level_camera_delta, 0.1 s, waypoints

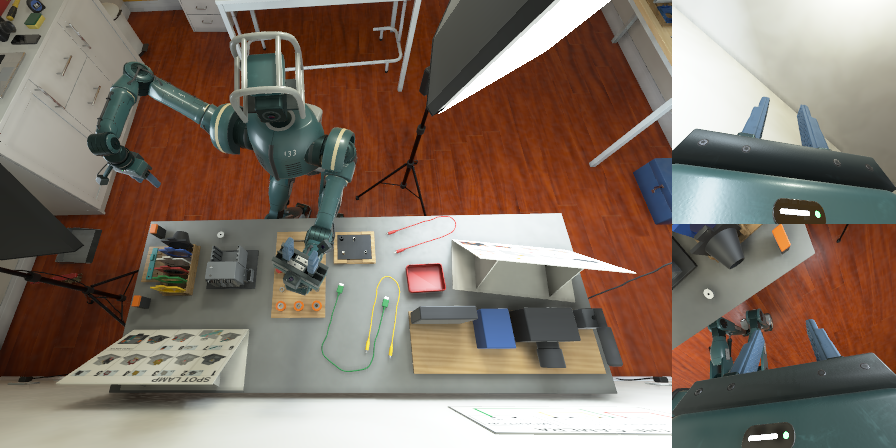R -695 905 550, 0 100 0, -95 0 30, 60. L -89 542 173, 16 -99 5, -88 -12 47, 40. Base. Camera 1143, -4 92 38, 100 4 0

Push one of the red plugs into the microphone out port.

R500500500500500500500 L577521505497507531500 B500500500
